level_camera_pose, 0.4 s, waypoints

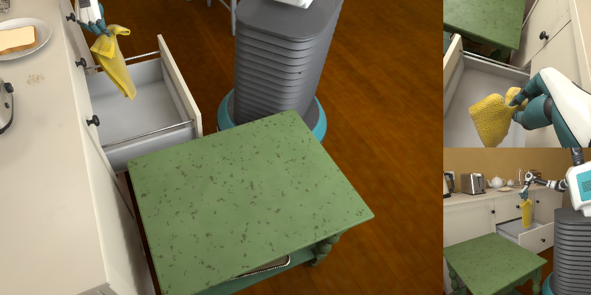R -378 599 925, 13 97 20, 11 19 -98, 0, tips 6 35 124, 19 47 124, 6 45 63, -10 43 56, -22 42 51. Camera 1383, 0 80 60, 100 0 0
R405650481513597520511519402000t500500500i500500500m500500500r500500500l500500500

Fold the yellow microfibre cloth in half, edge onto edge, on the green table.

R397663498519593531495533406000t510514497i501489495
